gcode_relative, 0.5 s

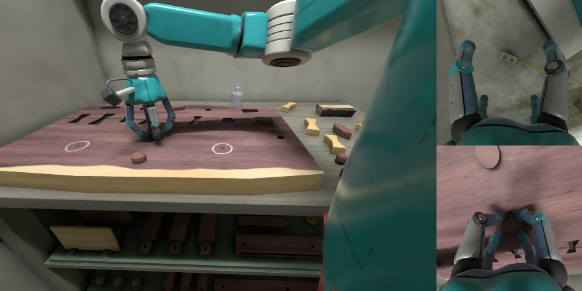R 483 -277 857, 0 -3 -100, 92 -39 1, 27, tips 0 -18 123, 19 0 122, 0 23 122, -22 0 122. L 45 375 378, 0 0 -100, 0 -100 0, 126, tips 0 73 123, 73 0 123, 0 -73 123, -73 0 123. Base. Head -52 30. Camera 132 -71 1039, 53 -68 -50, -79 -61 0

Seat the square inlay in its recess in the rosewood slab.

T1 G91 G1 X-1.2 Y0.4 Z-6.3 A0.0 B0.0 C0.0 S12.0
